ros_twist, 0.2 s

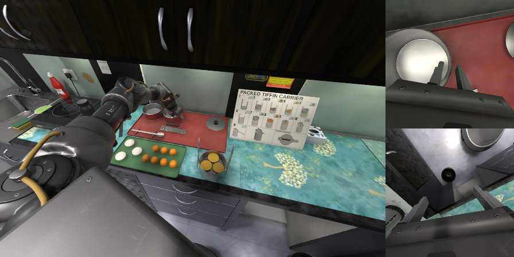R 356 -524 327, 0 0 -100, 0 100 0, 110. L 710 530 45, 44 -5 -90, -11 -99 0, 30. Base. Head 33 44. Camera 120 44 664, 61 39 -70, 54 -84 0

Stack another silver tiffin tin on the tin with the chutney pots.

right_twist: {linear: {x: 0.000, y: 0.000, z: 0.000}, angular: {x: 0.00, y: 0.00, z: 0.00}}
right_gripper: {position: 0.110}
left_twist: {linear: {x: 0.001, y: 0.002, z: 0.000}, angular: {x: 0.00, y: 0.00, z: 0.00}}
left_gripper: {position: 0.030}
cmd_vel: {linear: {x: 0.000, y: 0.000}, angular: {z: 0.00}}
head: {pan: 0.00, tilt: 0.00}
